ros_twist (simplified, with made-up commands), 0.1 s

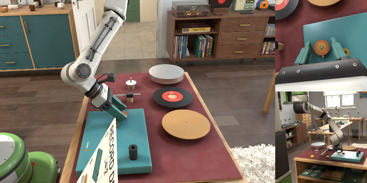R 680 -208 69, 66 1 -75, 1 -100 -1, 53. Base. Camera 717 -918 562, 3 87 -50, 100 -5 -3

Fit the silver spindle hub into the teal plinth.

twist: {linear: {x: -0.017, y: 0.032, z: 0.110}, angular: {x: 0.00, y: 0.00, z: 0.00}}
gripper: {position: 0.066}
cmd_vel: {linear: {x: 0.000, y: 0.000}, angular: {z: 0.00}}
